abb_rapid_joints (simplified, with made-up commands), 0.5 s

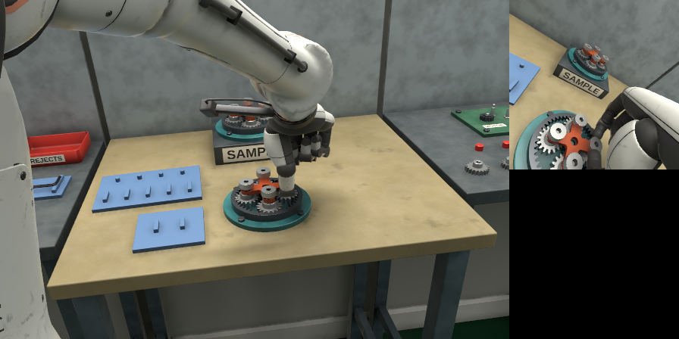R joints 29 4 114 23 30 -51, 602 -221 891, 6 -1 -100, 98 -16 6, 7, tips 21 46 154, 25 84 156, 9 64 89, -15 61 79, -31 59 72. Torso joints 363. Base. Camera -82 -171 1289, 88 1 -47, -2 -100 -6
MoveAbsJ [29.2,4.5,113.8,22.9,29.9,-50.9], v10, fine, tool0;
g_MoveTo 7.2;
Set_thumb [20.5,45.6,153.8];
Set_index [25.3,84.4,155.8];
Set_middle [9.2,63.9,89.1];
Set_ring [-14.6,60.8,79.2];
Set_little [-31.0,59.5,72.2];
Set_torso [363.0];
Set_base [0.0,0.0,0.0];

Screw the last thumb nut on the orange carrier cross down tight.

MoveAbsJ [29.0,4.4,113.8,21.9,29.7,-49.5], v10, fine, tool0;
g_MoveTo 10.8;
Set_thumb [20.5,42.7,153.8];
Set_index [25.3,86.9,155.7];
Set_middle [9.2,63.9,89.0];
Set_ring [-14.6,60.8,79.0];
Set_little [-30.3,59.4,72.2];
Set_base [0.1,0.0,0.0];
